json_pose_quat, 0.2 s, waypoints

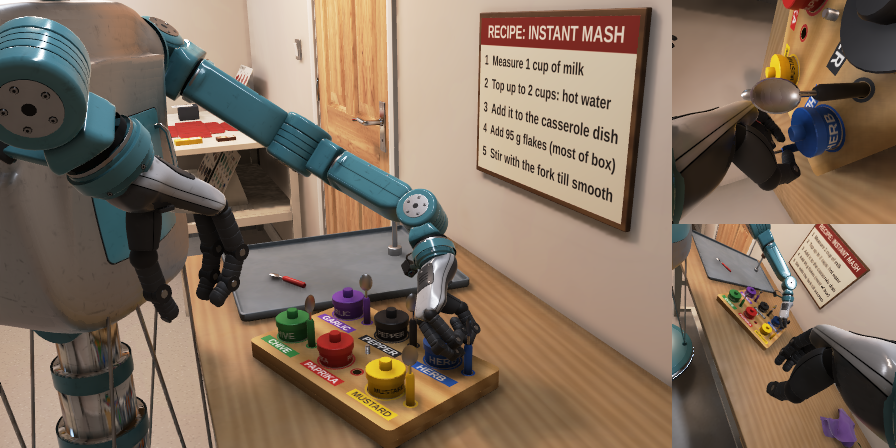R 378 -349 302, 0 1 -100, 50 87 0, 28, tips 15 26 125, 24 68 125, 6 69 125. L 607 15 67, 65 -20 -73, 34 94 4, 8, tips 18 -31 106, 18 -64 108, 6 -43 73. Base. Camera 632 -823 530, -23 92 -31, 97 23 -5
{"right": {"position": [0.378, -0.349, 0.302], "rotation": [0.001, -0.257, -0.966, -0.003], "gripper": 0.028, "thumb": [0.015, 0.026, 0.125], "index": [0.024, 0.068, 0.125], "middle": [0.006, 0.069, 0.125]}, "left": {"position": [0.607, 0.015, 0.067], "rotation": [0.364, 0.168, 0.915, -0.044], "gripper": 0.008, "thumb": [0.018, -0.031, 0.106], "index": [0.018, -0.064, 0.108], "middle": [0.006, -0.043, 0.073]}, "base": [0.000, 0.000, 0.000]}

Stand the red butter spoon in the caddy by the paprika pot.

{"right": {"thumb": [0.015, 0.025, 0.125]}, "left": {"position": [0.595, 0.020, 0.102], "gripper": 0.009, "thumb": [0.018, -0.030, 0.106], "index": [0.017, -0.064, 0.108], "middle": [0.006, -0.043, 0.074]}}
